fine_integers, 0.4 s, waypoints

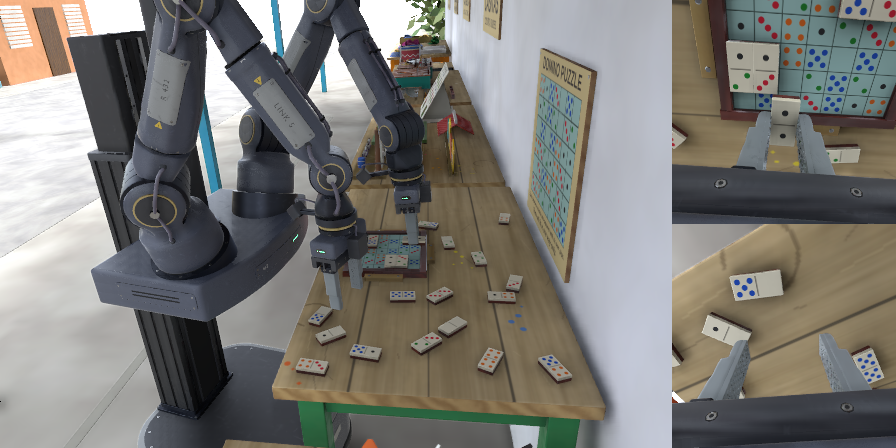R 379 -147 58, 5 0 -100, 17 98 1, 61. L 444 88 63, 9 2 -100, -17 98 0, 22. Base. Camera 660 -826 518, -36 84 -41, 93 36 -8
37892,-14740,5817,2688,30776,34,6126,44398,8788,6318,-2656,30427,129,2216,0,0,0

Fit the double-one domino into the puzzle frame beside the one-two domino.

37008,-19903,5385,10004,29709,-54,6126,38106,3921,5168,-2886,30413,142,26,-9,-18,-1
